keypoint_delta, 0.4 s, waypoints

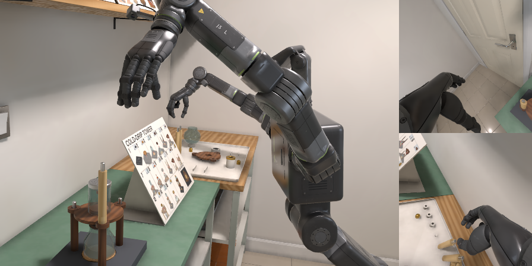R -80 379 1942, -3 100 -2, -93 -4 -37, 31, tips 15 24 124, 24 70 126, 6 70 125, -10 40 66, -22 39 59. L -110 128 826, 0 100 0, 44 0 90, 96, tips 15 12 123, 21 -106 124, 4 -106 125, -13 -107 122, -28 -104 102. Base. Camera 597, 1 23 97, 100 -6 0

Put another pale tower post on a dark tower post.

R503538517499501503499501503t500500500m500499500r500500499l501500500 L500501499500500501500500501 B500500500
